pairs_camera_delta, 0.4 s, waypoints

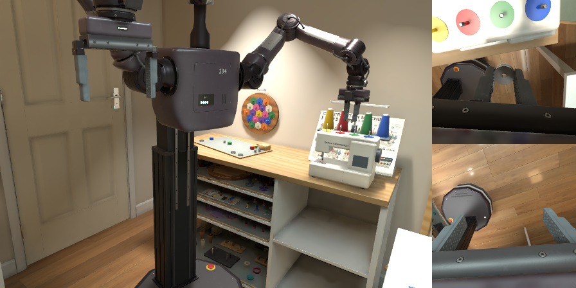R -172 -92 530, -3 97 26, -77 14 -62, 110. L 564 -108 1242, -3 97 26, 61 22 -76, 27. Base. Camera 1251, 3 -97 -25

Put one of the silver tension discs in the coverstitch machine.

R: position x=+0 y=+0 z=+0 | L: position x=+0 y=+0 z=+0 rotation rx=-0.1 ry=+0.0 rz=+0.0 grip=-4 | base forward=+0 left=+0 turn_left=-1.4
